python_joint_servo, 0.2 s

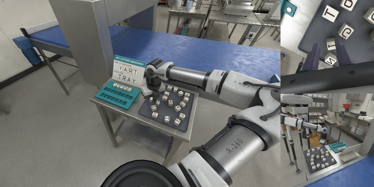R joints 65 107 -96 117 -77 77 28, 675 -47 56, 1 0 -100, 38 -92 0, 33. Torso joints 607. Base. Head 2 46. Camera 250 2 560, 70 2 -72, 3 -100 0
arm.servo_j([1.131, 1.872, -1.670, 2.045, -1.350, 1.337, 0.481])
arm.gripper.move(0.033)
torso.move(0.607)
base.move(0.000, 0.000, 0.000)
head.move(0.031, 0.799)

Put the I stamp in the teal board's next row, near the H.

arm.servo_j([1.176, 1.864, -1.674, 2.074, -1.366, 1.330, 0.509])
